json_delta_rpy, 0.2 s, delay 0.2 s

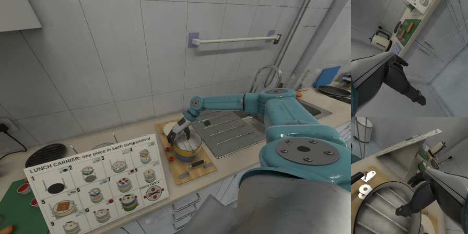R 422 -383 123, -1 -3 -100, 39 92 -3, 78, tips 15 0 124, 24 93 126, 6 93 126. L 219 585 98, 7 18 -98, -91 42 1, 72, tips 15 12 123, 15 -105 124, 6 -43 74. Base. Head -43 38. Camera 109 -59 631, 58 -54 -61, -68 -73 0

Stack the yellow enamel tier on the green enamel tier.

{"right": {"position": {"x": -0.1, "y": 0.1, "z": -16.3}}}
